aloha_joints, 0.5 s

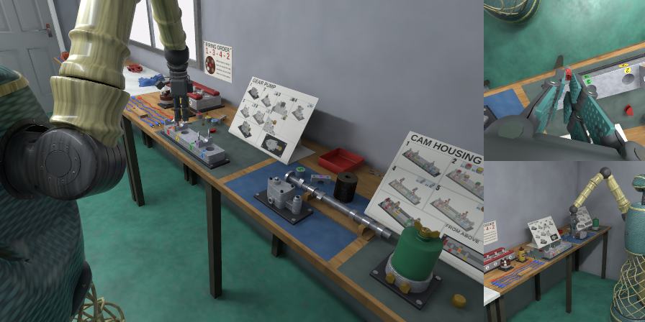R joints 152 6 2 113 -10 -39 87, 676 -245 214, 1 0 -100, 99 17 1, 10. Torso joints 654. Base. Camera -395 -558 641, 87 6 -49, 9 -100 2
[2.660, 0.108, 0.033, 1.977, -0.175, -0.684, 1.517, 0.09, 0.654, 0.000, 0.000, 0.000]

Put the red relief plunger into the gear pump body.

[2.661, 0.109, 0.032, 1.978, -0.175, -0.683, 1.516, 0.00, 0.654, 0.000, 0.000, -0.306]
